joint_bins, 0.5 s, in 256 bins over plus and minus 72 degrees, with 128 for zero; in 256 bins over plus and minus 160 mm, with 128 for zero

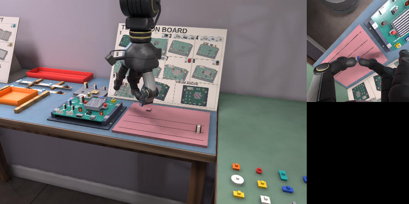R joints 42 39 18 112 -22 33 -49, 597 -292 78, -1 -1 -100, 77 64 -1, 5, tips 0 -16 158, 30 118 163, 0 12 160, -30 118 163. Torso joints 527. Camera -27 -426 379, 89 14 -43, 16 -99 2

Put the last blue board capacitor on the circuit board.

107 125 126 134 129 125 148 6 128 128 128 128 128 128 128 128 128 128 128 128 128
